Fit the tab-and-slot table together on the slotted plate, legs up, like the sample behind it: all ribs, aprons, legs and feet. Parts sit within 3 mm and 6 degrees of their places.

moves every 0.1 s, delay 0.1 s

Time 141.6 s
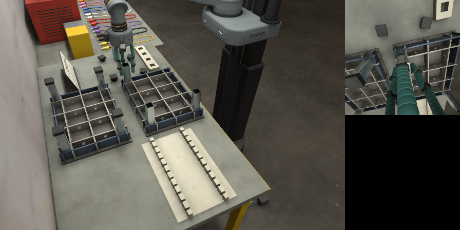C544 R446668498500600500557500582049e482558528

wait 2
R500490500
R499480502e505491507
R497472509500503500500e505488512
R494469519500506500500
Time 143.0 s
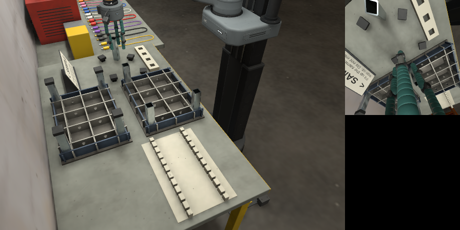C544 R433654533501600499584500554049e480551552

R481500548501516501500
R482501547501515501500e493509527
R484501543501514500500
R486502536500512500500
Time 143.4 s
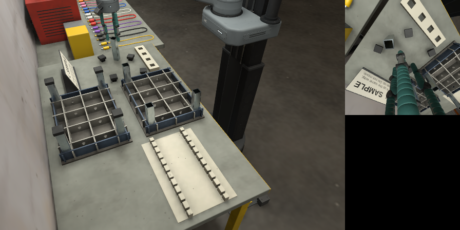C544 R424654554500600500595500532049e476553564

R490505523500508501500
R494507512501504501500
R498504505
hold
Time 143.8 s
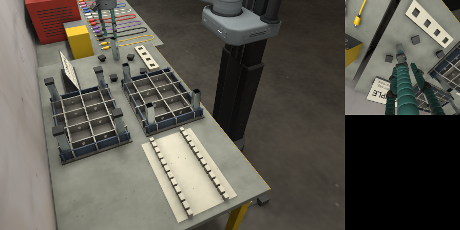C544 R420656565500600500598500519049e473557570

R500500500500500500500
hold
hold
R501509500500499500500
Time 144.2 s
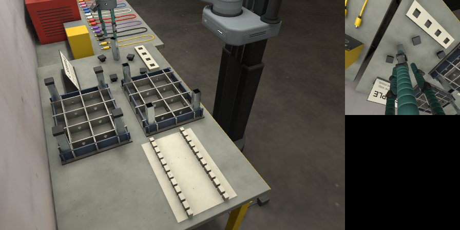C544 R420656566500600500598500519049e473557570

R503518500500498500500
R502524500
R500525500
R499520500
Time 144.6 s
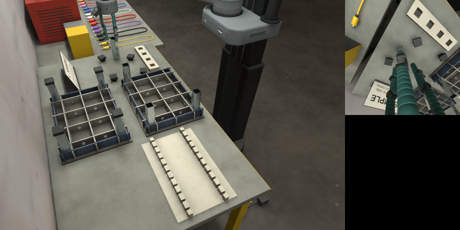C544 R421663566500600500598500521049e471560570

R500513500500500501460
R500506500500500501460
R500502501500500500460
R500501500500500500460
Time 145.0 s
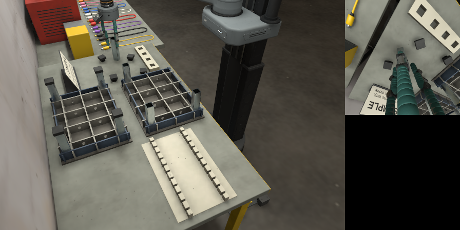C544 R421670566500600500598500521045e470563570

R500501500500500500463
hold
hold
hold
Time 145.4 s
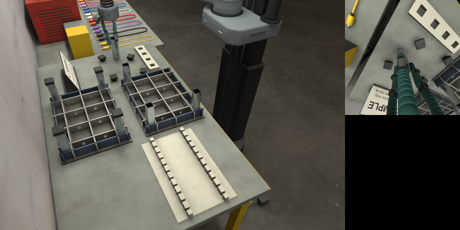C544 R421670566500600500598500520036e470563570

hold
R500490500
R501479499
R507466495500498500500
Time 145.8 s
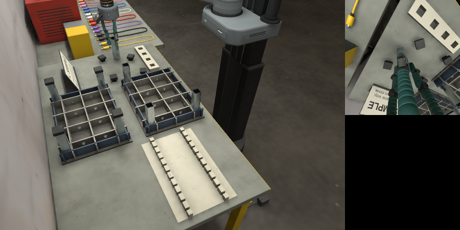C544 R421668566500600500598500520036e470562570

R516458490500495500500
R529466482500492500500
R540480475500489499500e530475492
R544491472500488499500
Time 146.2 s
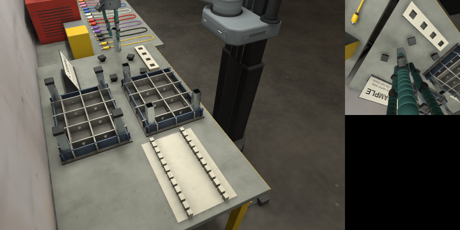C544 R427653561499600500596501528036e479550568

R545496472500487499500
R545499471500487498500
R545500471500487498500
R546499471500487499500
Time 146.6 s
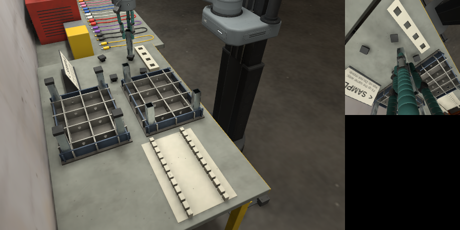C544 R447651549499600501589501546036e492542564

R546499472500487499500
R546499472500487499500
R544499471500487498500
R545499470500487498500
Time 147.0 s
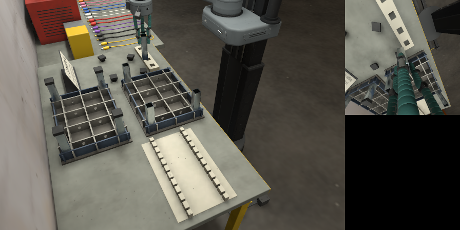C544 R467651536499600501578501563035e503536558

R545500471500487499500e522495488
R541501474500488499500
R535503478500490499500
R522507485499494499500
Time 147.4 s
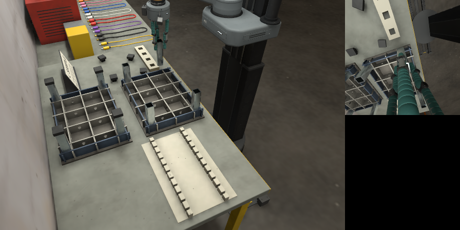C544 R487652523499600501564500577035e513534552

R511509493500497499500
R503506498500499499500
hold
R500499500
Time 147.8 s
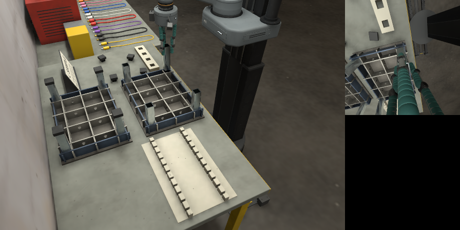C544 R493655519500600501559499581035e514534547

hold
hold
R500501500
R501502500
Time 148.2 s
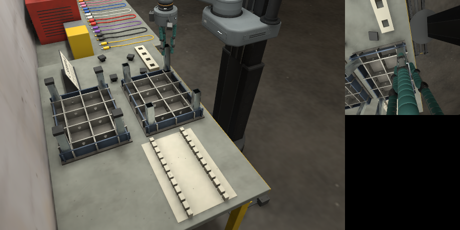C544 R493655519500600501559499581035e514534548

R501503500
R500504500
R500504500
R500503500
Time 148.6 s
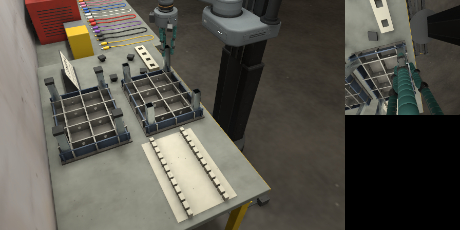C544 R493657519500600501559499581035e513535546

R500503500
R500503500
hold
R500500500
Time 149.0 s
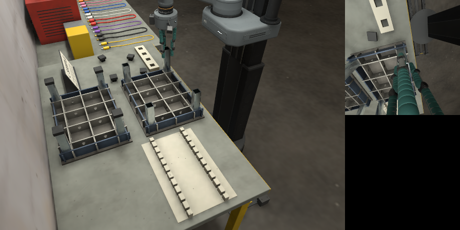C544 R493659519500600501559499581035e513536545

hold
hold
R501507500
R501514500
R500515500
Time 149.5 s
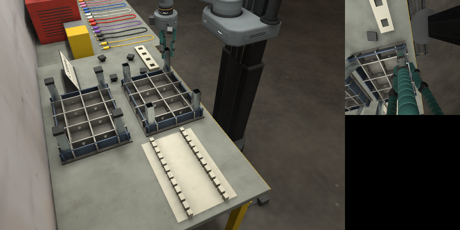C544 R493660519500600501559499581035e512537544

R500512500
R500509500
R500506500
hold
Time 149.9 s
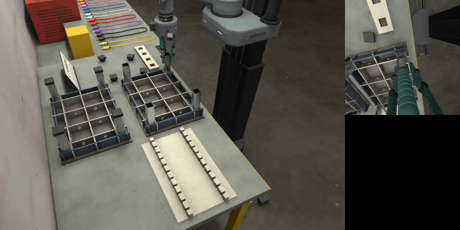C544 R493667519500600501559499581035e510541541

hold
R500500501500500500513
hold
R500500500
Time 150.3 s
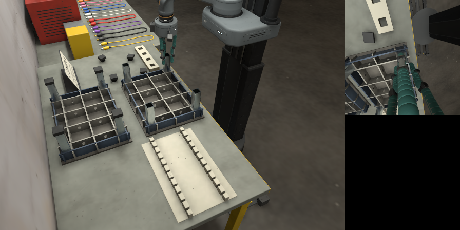C544 R493667519500600501559499581037e509541541

hold
hold
hold
R500489500
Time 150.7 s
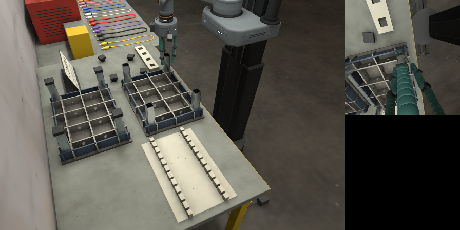C544 R493667519500600501559499581049e509541541

R499477500
R492467500
R483462499
R466471497
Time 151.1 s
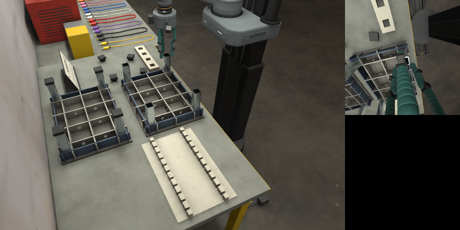C544 R491656519500600500559500581049e512536546

R452485496500501500509
R446496495500502500500
R444500495500502500500
R444500496e467518492
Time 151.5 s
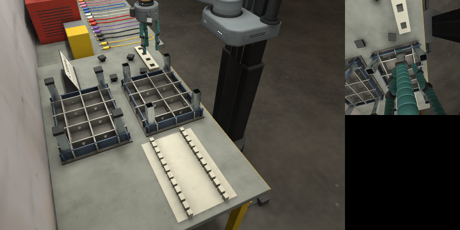C544 R470650517501600500561500580058e504536547

R445500496500501501500e468520493
R446501496500502501500
R446503496
R448513495500501502500
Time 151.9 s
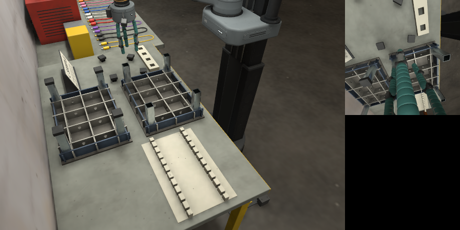C544 R446650516502600500562499578058e489545543

R454525496500501502500
R465537497500501502500
R476546498
R486548499
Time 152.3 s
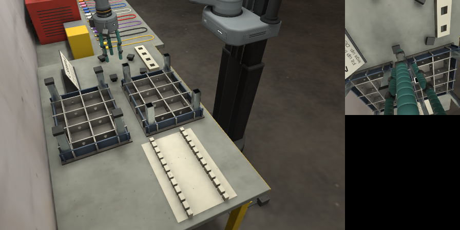C544 R428663514502600500563499577058e474558538

R493544499
R497533499
R500521500
R500510500
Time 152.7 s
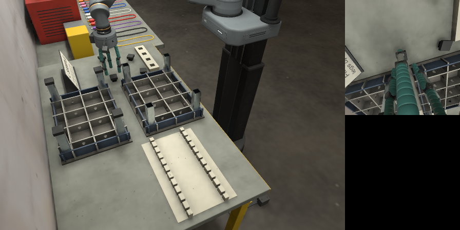C544 R425679514501600500563499577058e468571535

hold
hold
hold
R500511500500501500500
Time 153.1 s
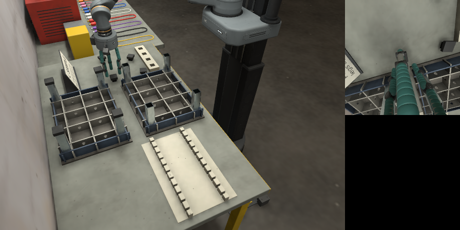C544 R425681514500600500563500577058e468572535

R500520500e498516500
R500520500
R500515501500500500460
R500509500500500500460
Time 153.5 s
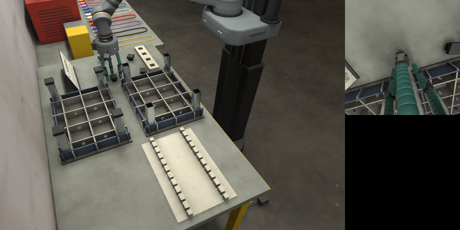C544 R425688514500600500564499577058e467577535

R500504500500500501460
R500501500500500501460
R500500500500500500460
R499499500499500500490
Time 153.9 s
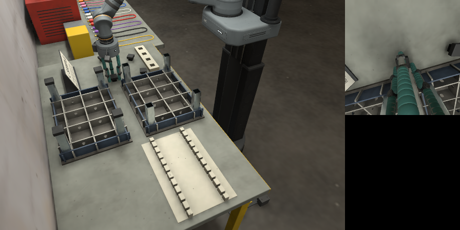C544 R425690514500600501564500577043e466579534

R500499500500500500490
R500500500500500500490
hold
R500500500
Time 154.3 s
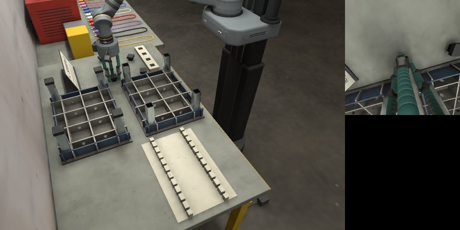C544 R425690514500600500564500577041e466579534

hold
hold
R500500500500500500490
hold
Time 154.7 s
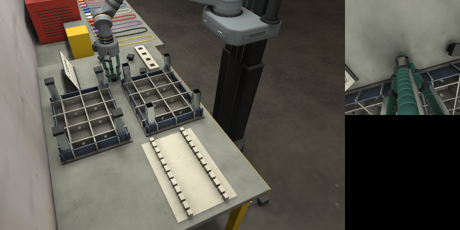C544 R425690514500600500564500577040e466579535

R500494500
R500485500
R501472500
R502459499
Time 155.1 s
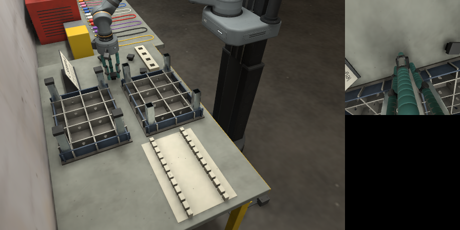C544 R425685514500600500564500577038e467576535

R502451497
R504448494
R508450488
R512453482501499499500
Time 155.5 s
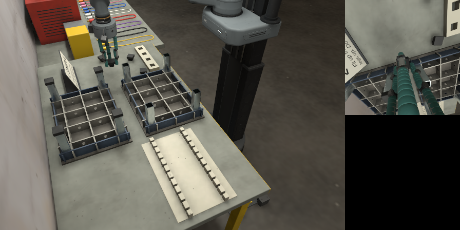C544 R426663512499600499564501577040e472562536

R517462473
R522476464501499499500
R526488457e516495477
R528496455500498500500e514502476
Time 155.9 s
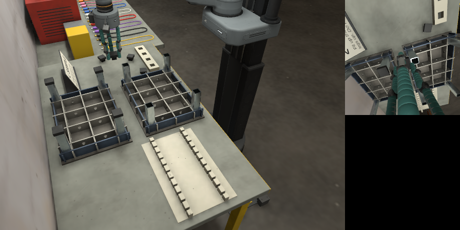C544 R434649499499600500563500578040e479553531

R528499455e513501474
R527500456499498499500
R528501455
R528501454500499500500
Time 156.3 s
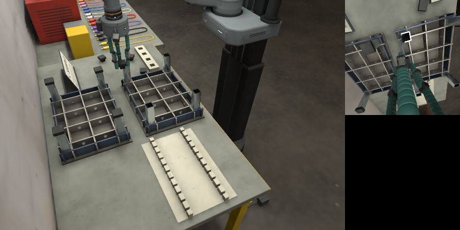C544 R447649479500600500561500579040e485553519

R528499454500498501500
R528499455
R528500455499498500500
R527500455
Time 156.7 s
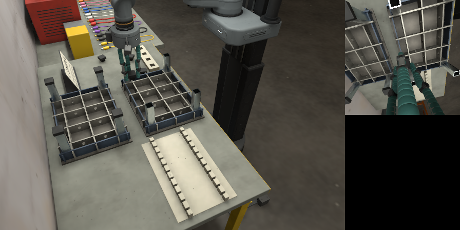C544 R459649458499600500559500581040e491555505

R527500456500499500500
R527500455500498500500
R526502457e514515469
R523503461499498501500
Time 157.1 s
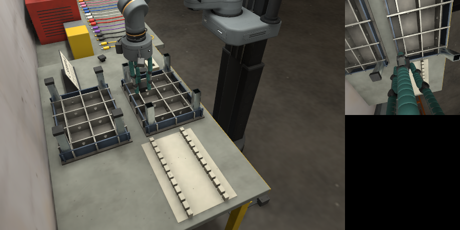C544 R471649438500600500557500582040e497559490

R517506472
R509509484
R504508494
R500504499
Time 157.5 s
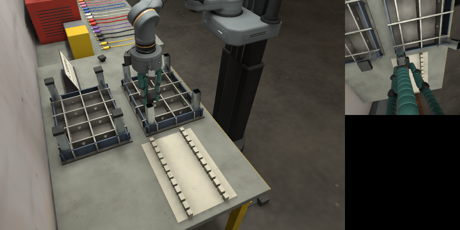C544 R478652428499600500556500583040e502564480

hold
hold
hold
R499500500500497500500
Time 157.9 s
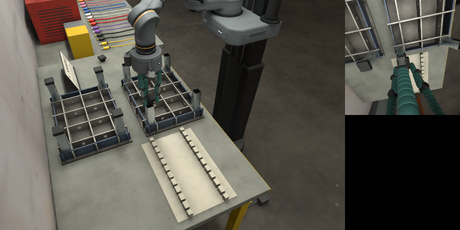C544 R478653428499600499556501583040e502565480

R497501500500495499500
R498503500
R499504500500499500500
R500504500
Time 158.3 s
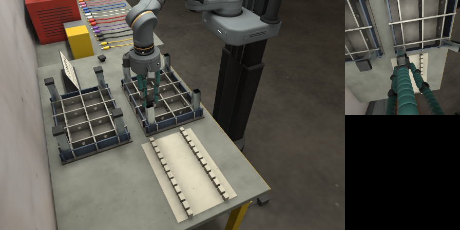C544 R477654428500600500552500585040e501566480

R500504501
R500504500
R500504500
R500506500
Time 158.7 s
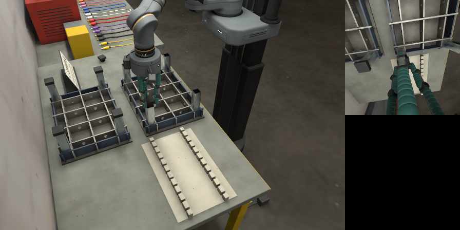C544 R477655428500600499552501586040e501566480

R500508500
R500508500
R500507500
R500504500
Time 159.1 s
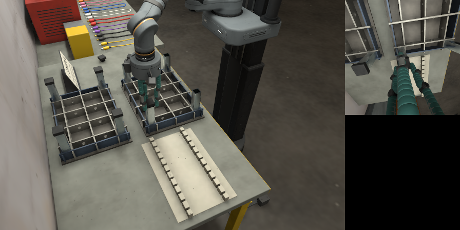C544 R477659428500600500552501586040e501568480

hold
hold
R500500500500500500517
hold
hold
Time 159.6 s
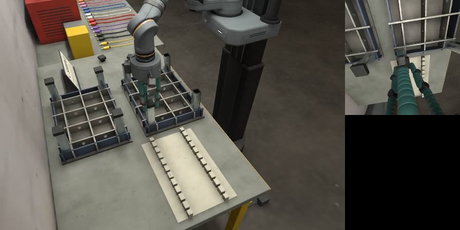C544 R477659428500600500552501586041e501568480

hold
hold
hold
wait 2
R500490500
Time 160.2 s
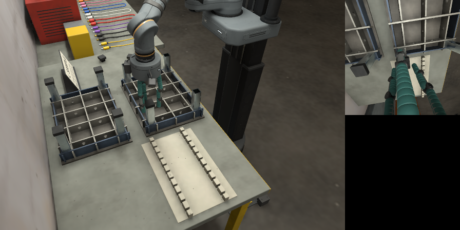C544 R477659428500600500552501586057e501568480

R499481503
R495479518500503500500
R490482536501506500500
R487489547500507500500
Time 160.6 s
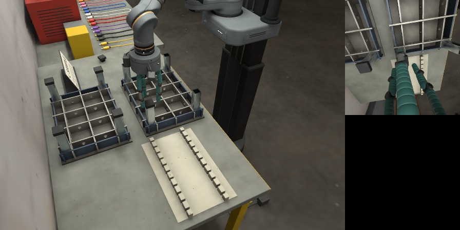C544 R476653431499600500553501585057e500564483

R486496551500507499500
R487499551501507499500
R487500550501508499500e494487540
R487500550501508499500e494490538
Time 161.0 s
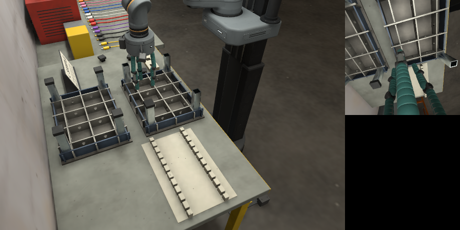C544 R470650453499600499562501578057e498554501

R485500552501508500500e495489537
R486500551501508500500e496490536
R486500551501507499500
R486500551500507499500
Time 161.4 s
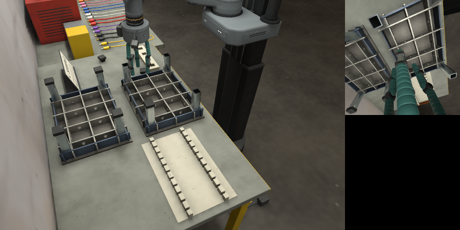C544 R464650475499600500571501570057e496549518

R486500551500508500500
R487500550501508500500
R487499550501508499500
R486500550501508499500
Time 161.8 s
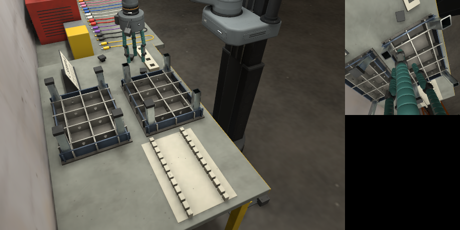C544 R458650498499600500579501561057e494545534

R486500551501507500500
R486500551500507500500
R486500551500508500500
R486500550501508500500
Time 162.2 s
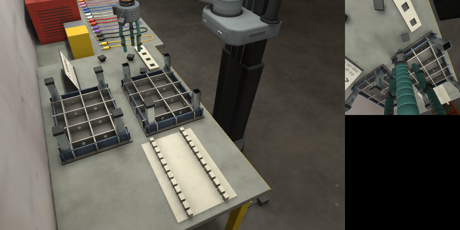C544 R452650521500600500586500552057e493543548

R486500550501507500500
R486501550500507500500
R486504550500508500500e495506529
R487514546501507500500
